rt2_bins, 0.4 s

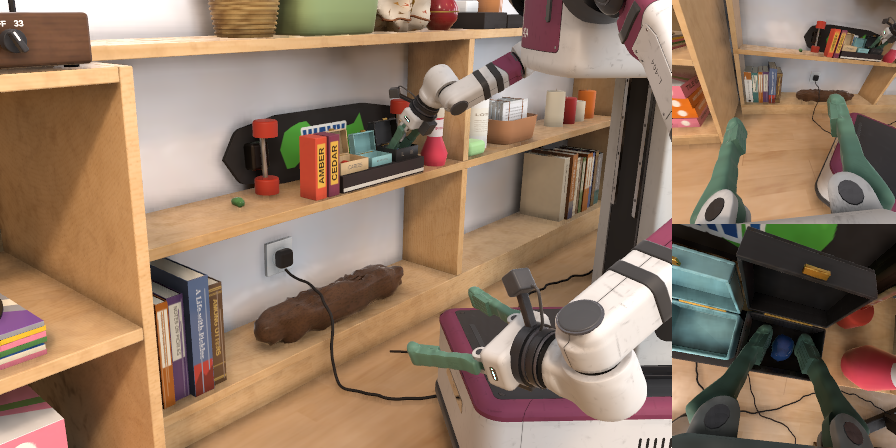R 251 -592 484, 41 -43 -80, -71 -70 1, 30. L 294 322 444, 57 -81 -12, -74 -57 36, 100. Camera 456 1081 814, -3 -95 -30, -100 3 0

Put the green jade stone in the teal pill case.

0 128 128 131 128 128 128 152 128 128 128 128 128 128 0
